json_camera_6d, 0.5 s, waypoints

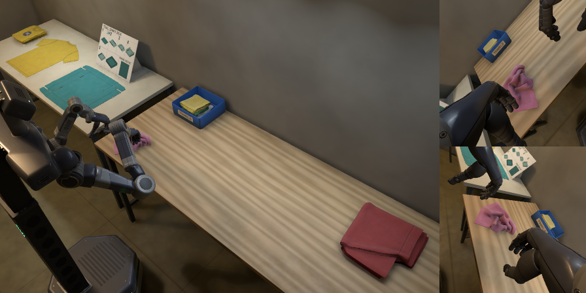R -458 -4 1954, 6 75 66, 5 -66 75, 31, tips 15 24 124, 21 70 125, 4 70 126, -13 70 121, -28 72 109. L -629 -74 2078, -5 77 64, -84 31 -44, 70, tips 16 28 116, 21 -57 125, 4 -57 126, -12 -63 121, -28 -70 109. Base. Camera 2305, -6 -72 -69
{"right": {"position": [-0.458, -0.004, 1.954], "rotation": [-0.997, 0.009, 0.078, 0.053, -0.658, 0.751], "gripper": 0.031, "thumb": [0.015, 0.024, 0.124], "index": [0.021, 0.070, 0.125], "middle": [0.004, 0.070, 0.126], "ring": [-0.013, 0.070, 0.121], "little": [-0.028, 0.072, 0.109]}, "left": {"position": [-0.629, -0.074, 2.078], "rotation": [0.534, 0.564, -0.630, -0.844, 0.307, -0.440], "gripper": 0.070, "thumb": [0.016, 0.028, 0.116], "index": [0.021, -0.057, 0.125], "middle": [0.004, -0.057, 0.126], "ring": [-0.012, -0.063, 0.121], "little": [-0.028, -0.070, 0.109]}, "base": [0.000, 0.000, 0.000]}

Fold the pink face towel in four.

{"right": {"position": [-0.459, -0.004, 1.954], "rotation": [-0.997, 0.009, 0.078, 0.053, -0.658, 0.751], "gripper": 0.031, "thumb": [0.015, 0.024, 0.124], "index": [0.021, 0.070, 0.125], "middle": [0.004, 0.070, 0.126], "ring": [-0.013, 0.070, 0.121], "little": [-0.028, 0.072, 0.109]}, "left": {"position": [-0.614, -0.026, 2.106], "rotation": [0.688, 0.479, -0.545, -0.635, 0.761, -0.133], "gripper": 0.070, "thumb": [0.016, 0.028, 0.116], "index": [0.021, -0.057, 0.125], "middle": [0.004, -0.057, 0.126], "ring": [-0.012, -0.063, 0.121], "little": [-0.027, -0.070, 0.109]}, "base": [0.000, 0.000, 0.000]}
